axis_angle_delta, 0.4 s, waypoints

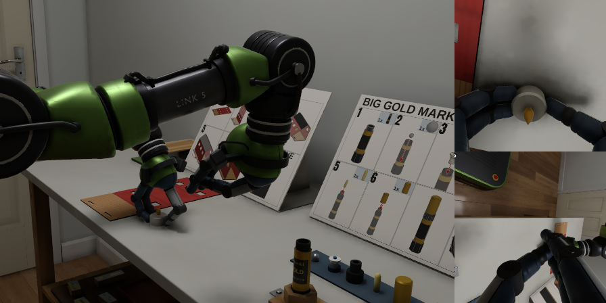R 514 -103 972, -28 66 -69, -27 64 72, 0, tips 0 23 139, 12 23 157, -12 23 157. L 541 212 800, 0 0 -100, 40 -92 0, 30, tips 0 23 128, 12 -24 130, -12 -24 130. Base. Camera 199 -777 1236, 44 86 -26, 89 -45 2

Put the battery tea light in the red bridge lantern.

right position: 0.0 0.0 0.0; rotation: -0.84 0.53 0.01 0.4; thumb: 0.0 0.9 -0.8; index: 0.0 -0.7 -0.2; middle: 0.0 -0.7 -0.2
left position: 0.0 0.0 1.3; rotation: 0.14 -0.72 -0.68 0.5; gripper: 1.5; thumb: 0.0 -0.3 -0.1; index: 0.0 0.4 -0.1; middle: 0.0 0.4 -0.1
base: 0.0 0.0 0.0
